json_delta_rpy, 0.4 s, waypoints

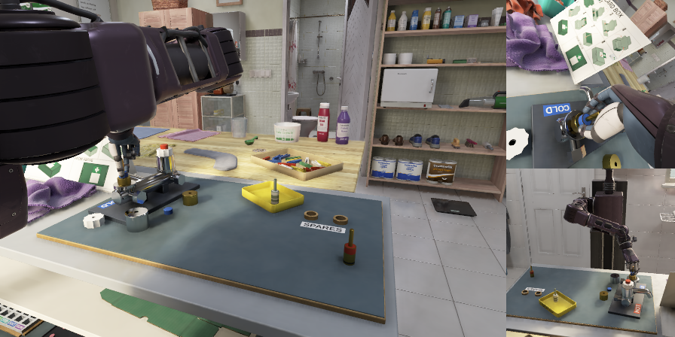R 513 132 920, 0 0 -100, 86 50 0, 19, tips 13 23 104, 21 55 106, 5 56 105, -8 34 52, -18 34 46. Base. Camera -114 -383 1155, 92 26 -30, 27 -96 -1

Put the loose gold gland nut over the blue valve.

{"arm": {"position": {"x": -0.1, "y": -0.4, "z": 27.0}, "grip": 0.38, "thumb": {"thumb_x": 0.1, "thumb_y": -5.1, "thumb_z": 0.0}, "index": {"index_x": -1.0, "index_y": 6.7, "index_z": -1.2}, "middle": {"middle_x": 0.0, "middle_y": 5.0, "middle_z": -1.0}, "ring": {"ring_x": 0.0, "ring_y": -1.1, "ring_z": 2.4}, "little": {"little_x": 1.0, "little_y": -1.0, "little_z": 2.2}}, "base": {"forward": 0.1, "left": 0.2, "turn_left": 0.0}}
